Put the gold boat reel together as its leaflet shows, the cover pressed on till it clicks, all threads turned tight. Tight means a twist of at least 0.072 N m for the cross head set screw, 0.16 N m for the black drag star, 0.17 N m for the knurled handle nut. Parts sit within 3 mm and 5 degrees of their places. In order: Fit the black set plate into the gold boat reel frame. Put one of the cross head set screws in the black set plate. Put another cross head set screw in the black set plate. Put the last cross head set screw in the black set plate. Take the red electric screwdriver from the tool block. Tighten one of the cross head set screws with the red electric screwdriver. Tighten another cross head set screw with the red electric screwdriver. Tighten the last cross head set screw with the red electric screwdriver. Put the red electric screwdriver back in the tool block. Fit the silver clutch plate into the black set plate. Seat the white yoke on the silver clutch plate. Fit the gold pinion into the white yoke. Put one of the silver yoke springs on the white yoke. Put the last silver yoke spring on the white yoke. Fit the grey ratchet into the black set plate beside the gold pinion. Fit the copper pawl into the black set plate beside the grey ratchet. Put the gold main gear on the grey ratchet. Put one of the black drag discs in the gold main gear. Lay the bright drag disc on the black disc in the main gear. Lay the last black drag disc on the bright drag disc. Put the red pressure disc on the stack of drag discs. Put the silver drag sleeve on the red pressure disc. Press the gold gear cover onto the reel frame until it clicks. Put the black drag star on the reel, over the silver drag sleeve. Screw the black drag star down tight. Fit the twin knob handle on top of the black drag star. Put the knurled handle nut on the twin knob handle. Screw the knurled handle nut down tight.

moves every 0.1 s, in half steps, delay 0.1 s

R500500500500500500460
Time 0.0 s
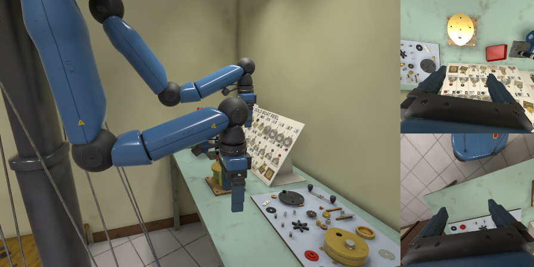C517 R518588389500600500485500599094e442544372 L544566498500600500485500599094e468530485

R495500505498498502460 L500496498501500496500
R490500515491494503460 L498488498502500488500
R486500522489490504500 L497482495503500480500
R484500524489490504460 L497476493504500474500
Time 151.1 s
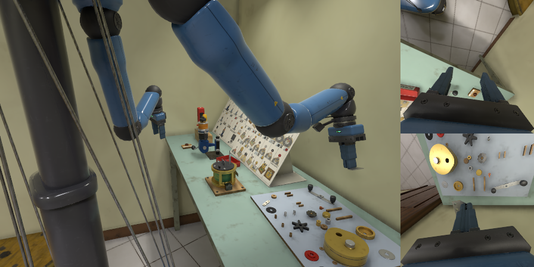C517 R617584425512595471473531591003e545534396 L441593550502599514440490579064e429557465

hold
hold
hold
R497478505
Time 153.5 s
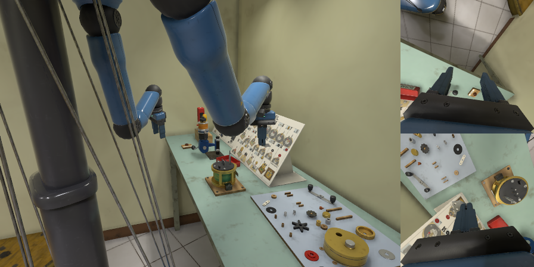C517 R556582477503600494400504506003e519539411 L441593550502599514440490579064e429557465

R398508512504474505500
R398508508505476503500
R404506506503478502500
R415504503503482502500
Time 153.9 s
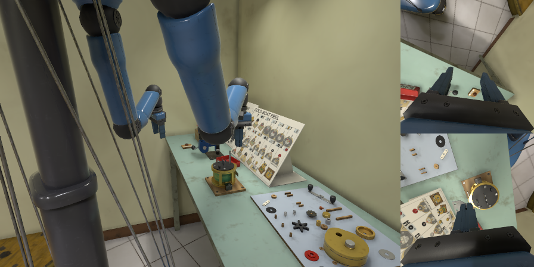C517 R533584480502600498401501485003e508544408 L441593550502599514440490579064e429557465

R427506501502484504500
R448518502501488503500
R467532501502492501500
R484542500
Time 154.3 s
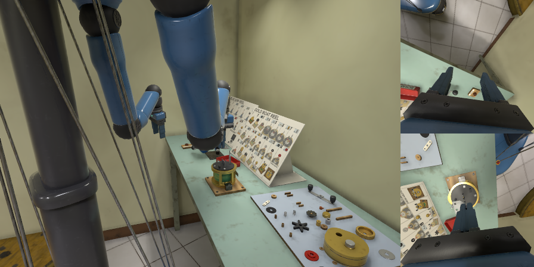C517 R517586481500600499404500473003e502547405 L441593550502599514440490579064e429557465

R496548500
R500540500
R501526498
R501512498
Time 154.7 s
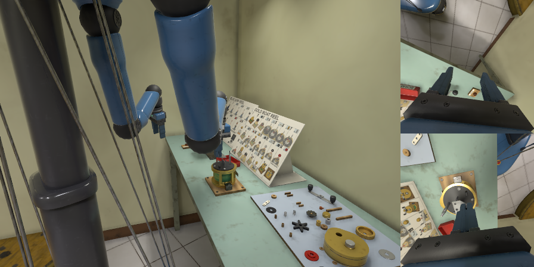C517 R515597481500600500404500472003e501548403 L441593550502599514440490579064e429557465

R500504500
hold
hold
hold
hold
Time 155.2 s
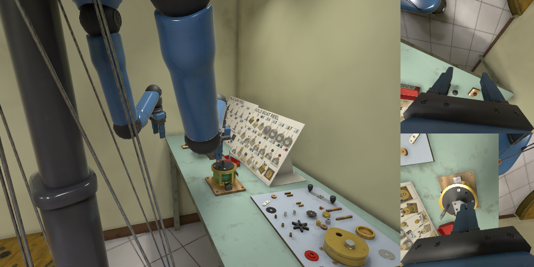C517 R515598481500600500404500472003e501548403 L441593550502599514440490579064e429557465

hold
R498500499502500501500
R498502499503502502500
R499506497
R501510498
R501510498
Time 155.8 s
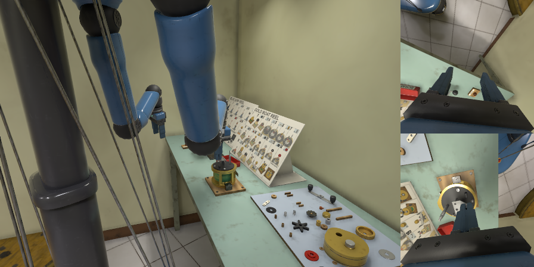C517 R515599481499600502404500473003e501549402 L441593550502599514440490579064e429557465

R500510500
R500510500
R498512499
R498510499
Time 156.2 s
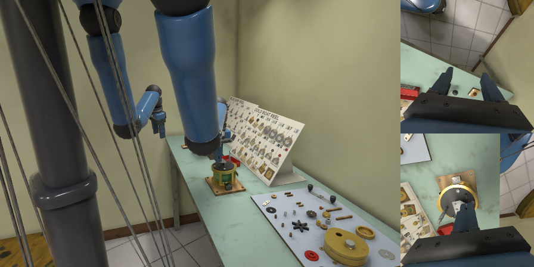C517 R515601481499600502404500473003e501549402 L441593550502599514440490579064e429557465

R498508499
R498510499
R498510499
R498510499
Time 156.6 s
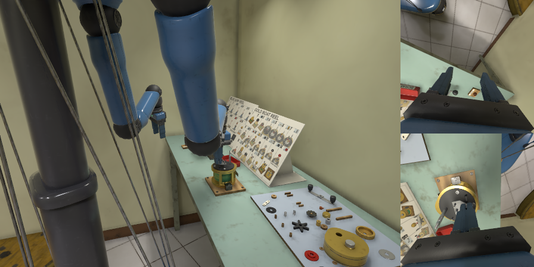C517 R515603481500600502404500473003e500549401 L441593550502599514440490579064e429557465

R498508499
R498504499
hold
hold
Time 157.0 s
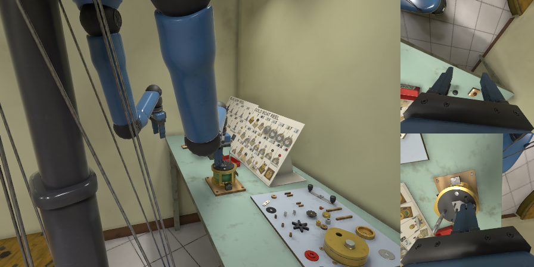C517 R515605481500600502404500473003e500549401 L441593550502599514440490579064e429557465

R498500499500500500510
R498500499500500500507
hold
hold
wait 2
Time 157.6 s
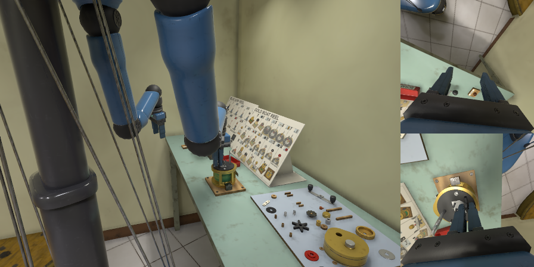C517 R514605481500600502404500472010e500549401 L441593550502599514440490579064e429557465

R503488499
R501468498
R502448497500502500521
R509430493500506500500
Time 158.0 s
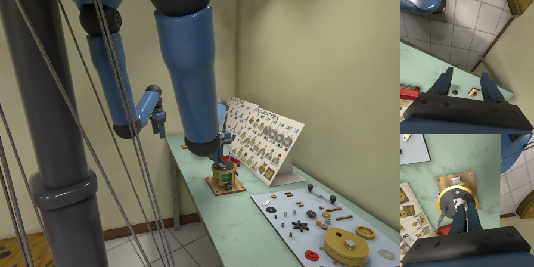C517 R515601481500600502404500473010e500549401 L441593550502599514440490579064e429557465

R527438478500518500500
R552466454499538502500
R570498439497550501500
R574526437497550501500
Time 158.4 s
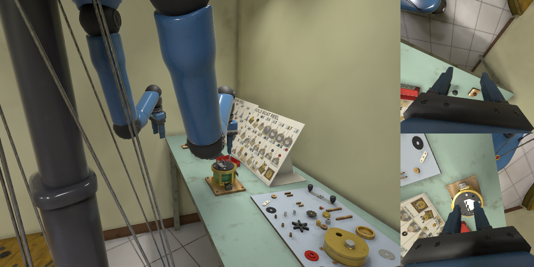C517 R523590474499600502400500493031e502550399 L441593550502599514440490579064e429557465

R570544439498548499500
R567552442498548499500
R566556443500548500500
R566556443500546500500
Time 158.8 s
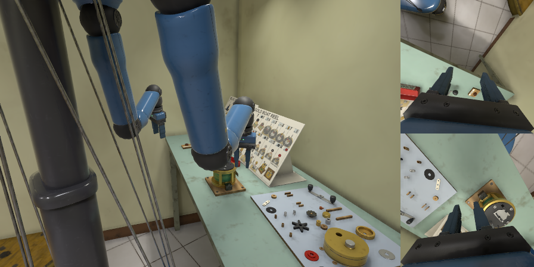C517 R539600460500600501405499531031e505553389 L441593550502599514440490579064e429557465

R563552444498544499500
R558548448498540499500
R550544458498536499500
R542538464499530497500
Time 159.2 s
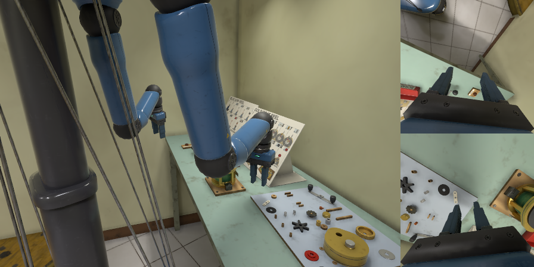C517 R553613447499600500422500563031e508555382 L441593550502599514440490579064e429557465

R529532475501520498500
R515528486500510500500
R506520494500504500500
R503508499
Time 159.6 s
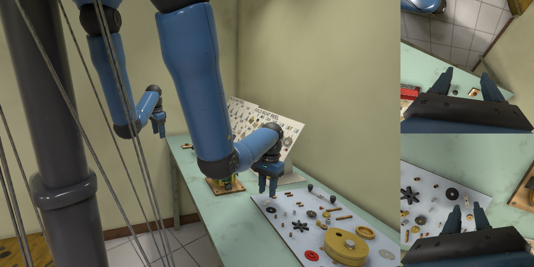C517 R558619444500600500429500570031e509555381 L441593550502599514440490579064e429557465

hold
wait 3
R498500499500500500486
hold
hold
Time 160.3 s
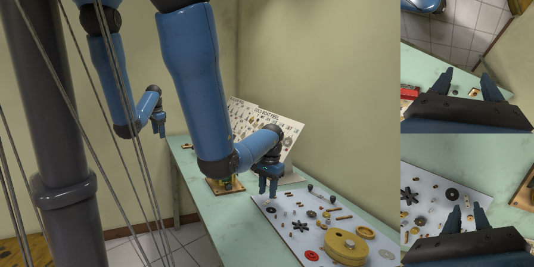C517 R558620444500600500429500570031e509555381 L441593550502599514440490579064e429557465

hold
hold
hold
R500502500
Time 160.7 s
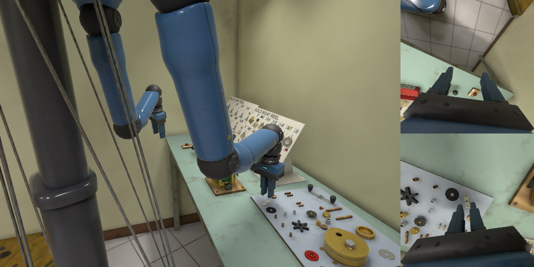C517 R558620444500600500429500570017e509555381 L441593550502599514440490579064e429557465

R502506501
R503510499
R501510498500502500500
R500510500
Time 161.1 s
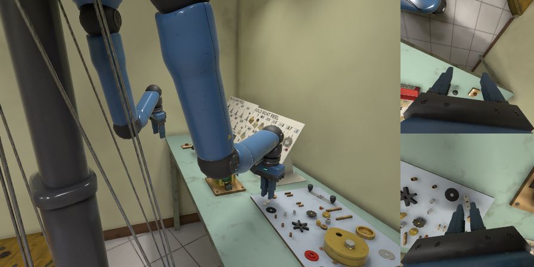C517 R558621444500600500429500571017e509555381 L441593550502599514440490579064e429557465

R500510500
R500510500
R500510500
R500510500
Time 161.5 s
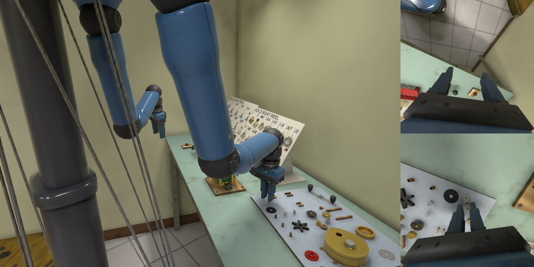C517 R558624444500600500430500571017e509555381 L441593550502599514440490579064e429557465

R500510500
R500510500
R500510500
R500510500
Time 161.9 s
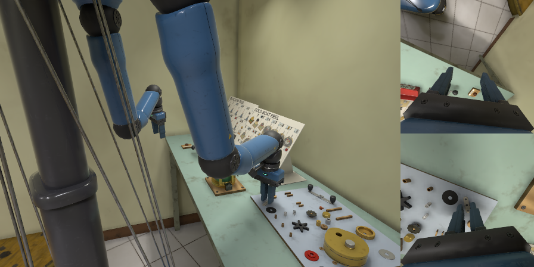C517 R558626444500600500430500571017e509555381 L441593550502599514440490579064e429557465

R500510500
R500510500
R500510500
R500500500
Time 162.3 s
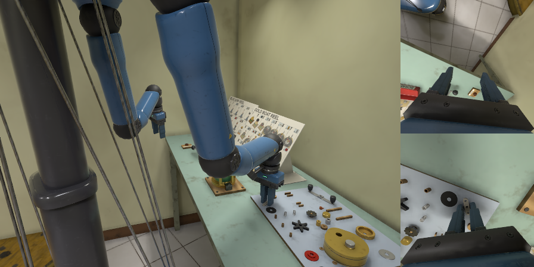C517 R558628444500600500430500571017e510555382 L441593550502599514440490579064e429557465

hold
hold
hold
hold
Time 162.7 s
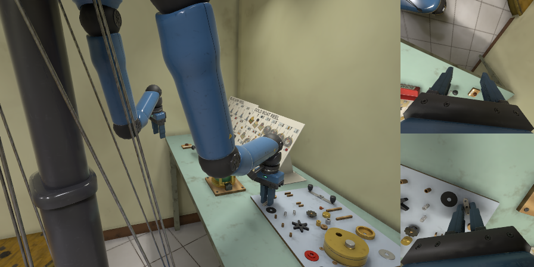C517 R558628444500600500430500571017e510555382 L441593550502599514440490579064e429557465

hold
R500500500500500500491
hold
hold
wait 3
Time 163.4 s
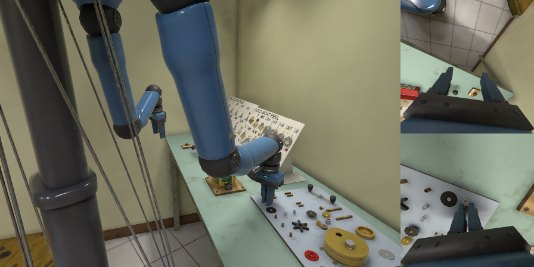C517 R558628444500600500430500571011e510555382 L441593550502599514440490579064e429557465

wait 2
R497478501500498500500
R494456506500494500500
R480446523500484500500
R462442538500472500500
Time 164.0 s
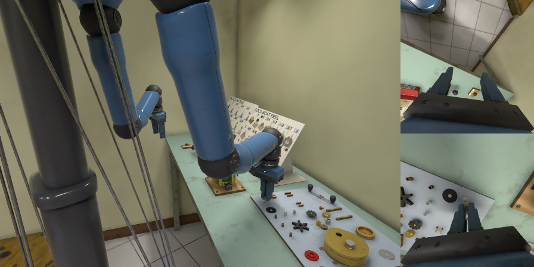C517 R557622445500600500427500568011e509555381 L441593550502599514440490579064e429557465

R451438552500460500500
R444438560500454500500
R442436563500452500500
R440436562499452502500
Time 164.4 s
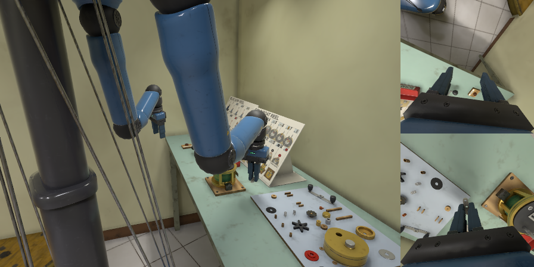C517 R546608457500600500409500542011e507554386 L441593550502599514440490579064e429557465

R440436562499454502500
R441438561500454500500
R444444560500454500500
R446452556500456500500
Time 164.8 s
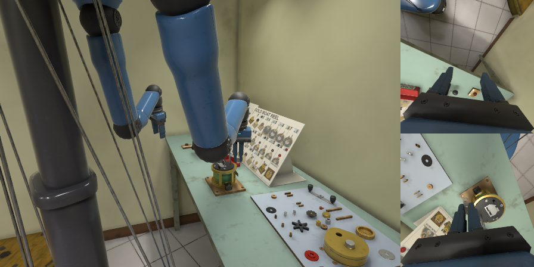C517 R531593472501600500400501502011e506550398 L441593550502599514440490579064e429557465

R451466552500460500500
R458482545499466502500
R468504535499474502500
R477524524500482500500
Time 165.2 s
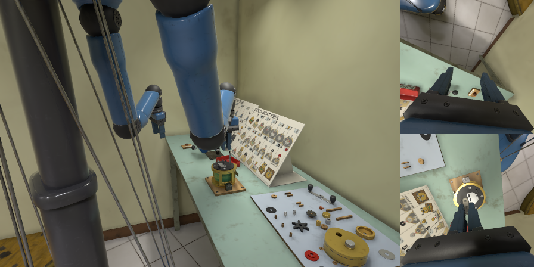C517 R522588482500600500402500478011e504546405 L441593550502599514440490579064e429557465

R489540510502490501500
R498546503
R501540498
R501528498
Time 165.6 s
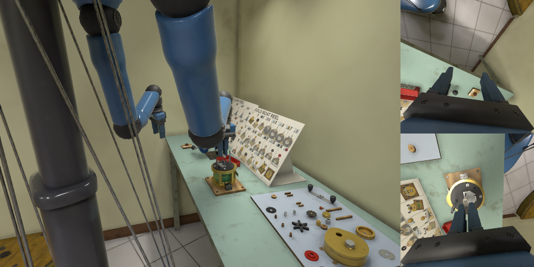C517 R520598484500600500404500472011e503546406 L441593550502599514440490579064e429557465

R498516499
hold
hold
hold
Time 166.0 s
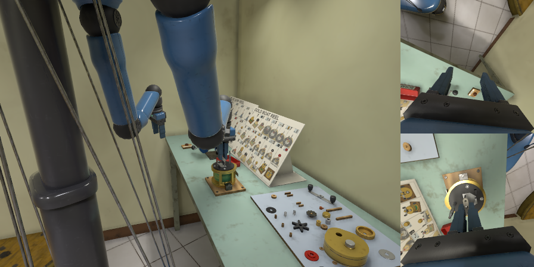C517 R520600484500600500404500472011e503546406 L441593550502599514440490579064e429557465

hold
R501500498
R503502499
R502504501
R500506500
R498508499
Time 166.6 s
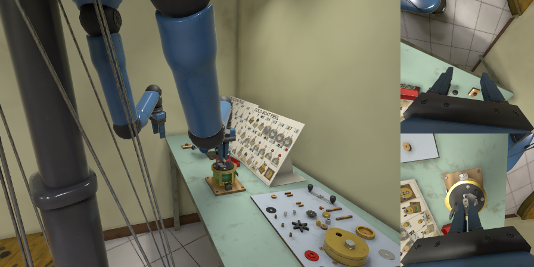C517 R520601484500600500404500472011e503546406 L441593550502599514440490579064e429557465

R498510499
R500498500
hold
hold
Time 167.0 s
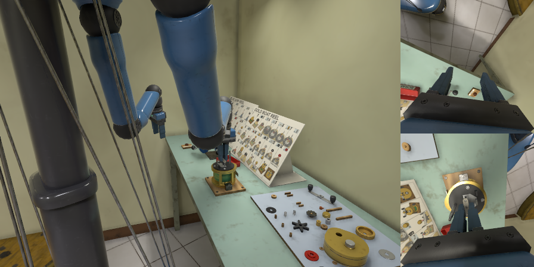C517 R520601484500600500404500472011e503546406 L441593550502599514440490579064e429557465

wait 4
R499502502
hold
hold
hold
